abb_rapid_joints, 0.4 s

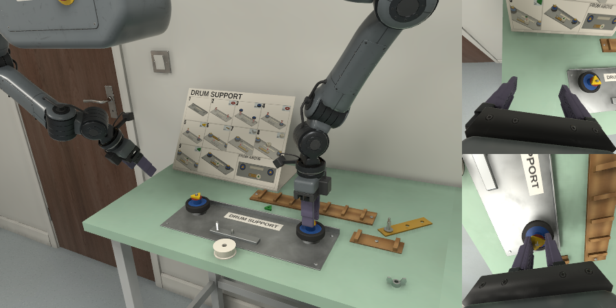R joints 58 63 -124 105 -30 -27 -145, 238 -363 59, 0 0 -100, 100 -7 0, 26. L joints 17 52 -102 119 45 -51 -137, 250 157 120, 54 -16 -83, -28 -96 0, 85. Torso joints 688. Base. Camera -599 -604 608, 81 43 -39, 44 -89 -8
T_ROB_R: MoveAbsJ [58.2,63.4,-124.2,105.2,-29.6,-27.1,-145.4], vmax, fine, tool0;
T_ROB_R: g_MoveTo 25.8;
T_ROB_L: MoveAbsJ [16.9,51.7,-102.0,119.0,44.6,-51.0,-137.2], vmax, fine, tool0;
T_ROB_L: g_MoveTo 85.0;
Set_torso [688.3];
Set_base [0.0,0.0,0.0];

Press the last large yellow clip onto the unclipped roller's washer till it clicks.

T_ROB_R: MoveAbsJ [58.4,63.5,-124.2,105.5,-29.9,-27.2,-145.4], vmax, fine, tool0;
T_ROB_R: g_MoveTo 39.4;
T_ROB_L: MoveAbsJ [16.9,51.7,-102.0,118.8,44.5,-51.0,-137.2], vmax, fine, tool0;
Set_base [0.0,0.1,0.0];
